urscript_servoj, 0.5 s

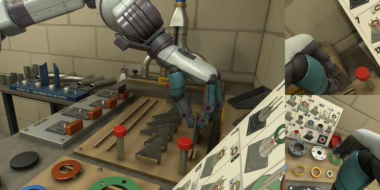R joints 136 34 -72 100 71 -97 62, 774 -60 322, 0 0 -100, 100 -1 0, 119, tips 21 -14 152, 30 130 154, 6 130 155. L joints -28 135 48 81 68 -48 72, 964 409 96, 14 6 -99, -92 -37 -16, 0, tips 22 -48 153, 30 -67 154, 5 -66 154. Torso joints 323. Base. Camera 1164 31 295, -66 68 -33, 71 70 2
servoj([2.3820, 0.5968, -1.2556, 1.7540, 1.2324, -1.6974, 1.0908]) # right
rq_move(0) # right
set_thumb([0.021, -0.014, 0.152]) # right
set_index([0.030, 0.130, 0.154]) # right
set_middle([0.006, 0.130, 0.155]) # right
servoj([-0.4895, 2.3627, 0.8326, 1.4196, 1.1863, -0.8368, 1.2532]) # left
rq_move(255) # left
set_thumb([0.022, -0.048, 0.153]) # left
set_index([0.030, -0.067, 0.154]) # left
set_middle([0.005, -0.066, 0.154]) # left
set_torso([0.323])
set_base([0.000, 0.000, 0.0000])

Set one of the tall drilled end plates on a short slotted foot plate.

servoj([2.3829, 0.5980, -1.2548, 1.7570, 1.2329, -1.6985, 1.0923]) # right
servoj([-0.4302, 2.3429, 0.8314, 1.4820, 1.1954, -0.8840, 1.2574]) # left
set_thumb([0.024, -0.070, 0.144]) # left
set_index([0.029, -0.052, 0.148]) # left
set_middle([0.006, -0.058, 0.150]) # left
